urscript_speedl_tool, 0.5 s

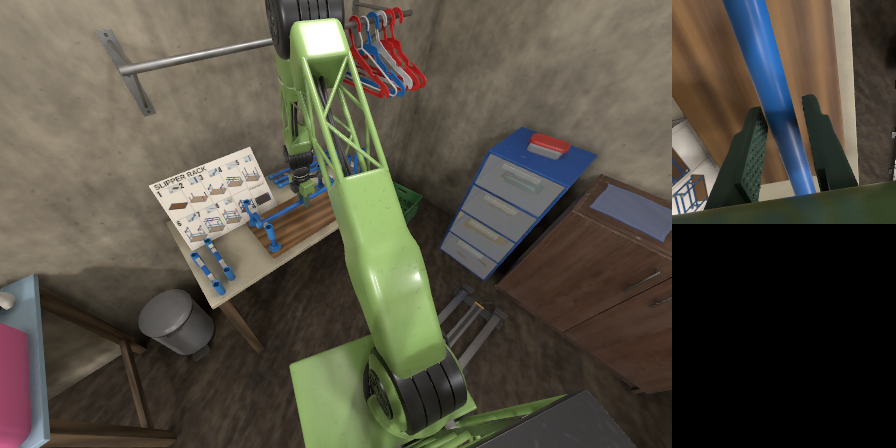R -135 756 779, 0 100 0, 64 0 -76, 32. Base. Camera 890, 0 75 66, 100 0 0

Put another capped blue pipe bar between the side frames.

speedl(in_tool([0.031, -0.032, -0.089, 0.00, 0.00, 0.00]), a=5)
rq_move(177)
set_base([0.000, 0.000, 0.000])
